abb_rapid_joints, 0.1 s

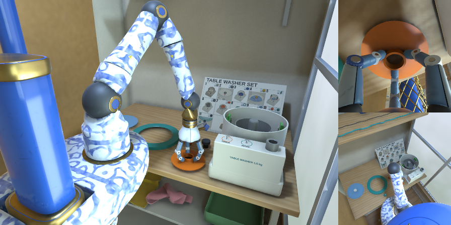R joints 6 42 -27 131 62 20 65, 346 -171 30, 0 0 -100, -89 -46 0, 43, tips 0 -29 146, 26 15 146, -26 15 146. Torso joints 589. Base. Camera -396 -437 569, 83 40 -39, 43 -90 0
MoveAbsJ [6.1,41.8,-27.4,131.3,61.9,20.4,65.2], vmax, fine, tool0;
g_MoveTo 42.8;
Set_thumb [0.0,-28.9,146.2];
Set_index [25.6,14.6,146.1];
Set_middle [-25.7,14.9,146.4];
Set_torso [588.7];
Set_base [0.0,0.0,0.0];

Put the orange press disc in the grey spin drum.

MoveAbsJ [0.1,34.3,-34.5,134.2,56.0,22.5,70.3], vmax, fine, tool0;
g_MoveTo 25.6;
Set_thumb [0.0,-12.9,140.2];
Set_index [5.6,3.6,137.2];
Set_middle [-6.7,3.9,137.4];
Set_base [0.2,-0.1,0.0];
